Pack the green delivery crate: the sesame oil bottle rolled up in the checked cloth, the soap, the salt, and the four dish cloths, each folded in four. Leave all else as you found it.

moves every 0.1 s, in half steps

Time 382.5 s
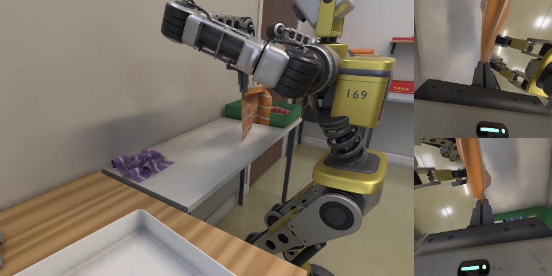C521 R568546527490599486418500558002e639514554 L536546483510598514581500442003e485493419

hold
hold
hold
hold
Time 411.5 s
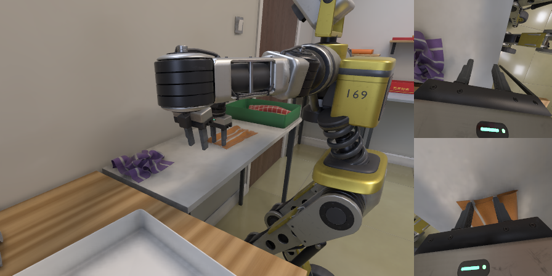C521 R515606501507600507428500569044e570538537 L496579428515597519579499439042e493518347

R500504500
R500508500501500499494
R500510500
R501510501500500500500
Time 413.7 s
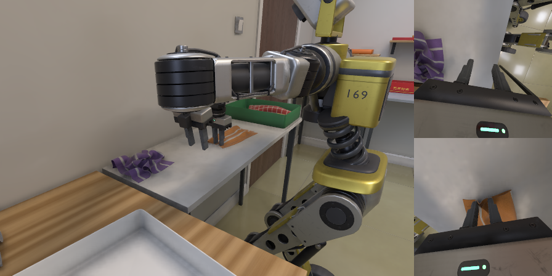C521 R515606501506600507428499569022e570539537 L496579428515597519579499439042e493518347

hold
hold
R503508500
R503508500500500497494
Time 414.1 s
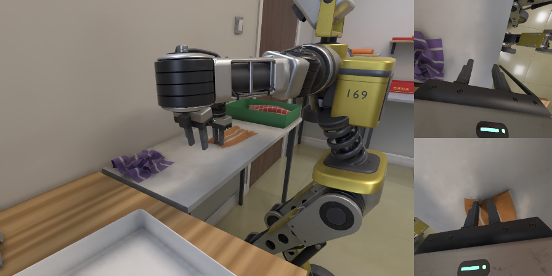C521 R515606501506600508428499569019e570538537 L496579428515597519579499439042e493518347

hold
R500500500500500500500
hold
hold
hold
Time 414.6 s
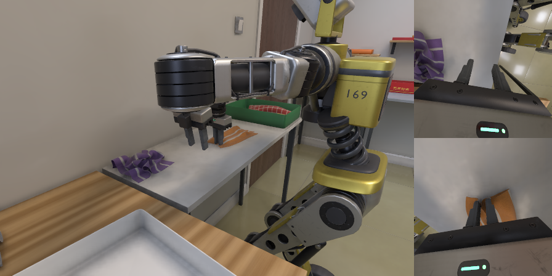C521 R515606501506600508428499569013e570538537 L496579428515597519579499439042e493518347

R500502500500500500503
R500502500500500500497
R500500500503500497500
R500500500506500495500
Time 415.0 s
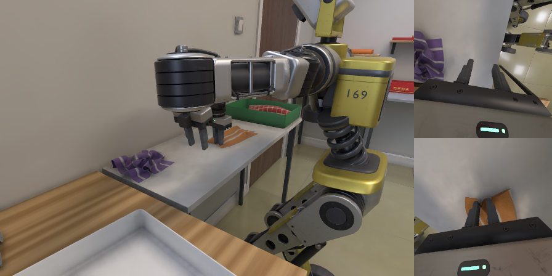C521 R515606501507599508428499569016e570538537 L496579428515597519579499439042e493518347

R501500501511500488500
R501498501515500484500
R501498501517500483500
R501498501517500483500
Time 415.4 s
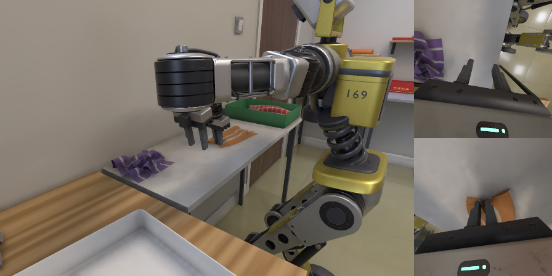C521 R515606501517597518428500569010e564537532 L496579428515597519579499439042e493518347

R501498501517498483500
R501498501518498484500
R501498501518500484500
R501498501518500484503
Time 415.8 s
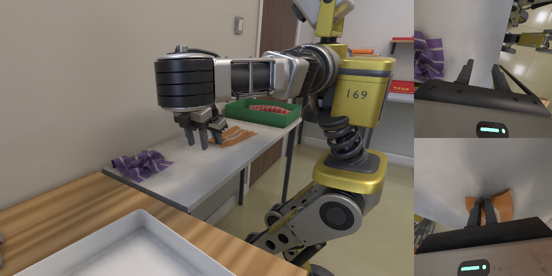C521 R516605501529591530428500569010e558537524 L496579428515597519579499439042e493518347

R501498501516500485500
R501498501512500489500
R501500501507500493500e487490482
Re492492491
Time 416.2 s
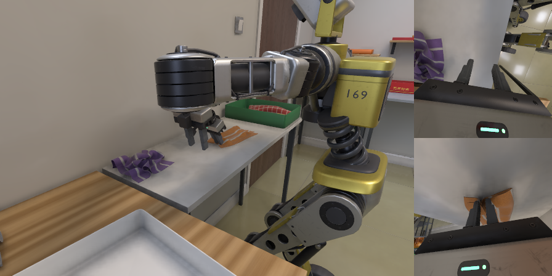C521 R516605502536585538427500569013e554536518 L496579428515597519579499439042e493518347

hold
hold
R500500500500500500495
Re500494500
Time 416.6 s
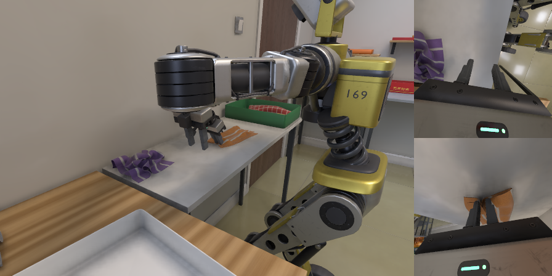C521 R516605502537585539428500569007e554536518 L496579428515597519579499439042e493518347

R501500499500500500497
hold
R500502500500500500504
R500502500500500500495
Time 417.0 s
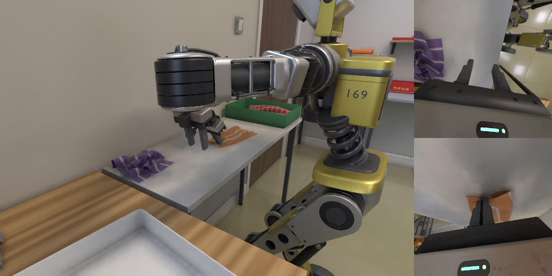C521 R516605502537585539428500569003e554535518 L496579428515597519579499439042e493518347

hold
hold
hold
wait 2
R500492500494500505500
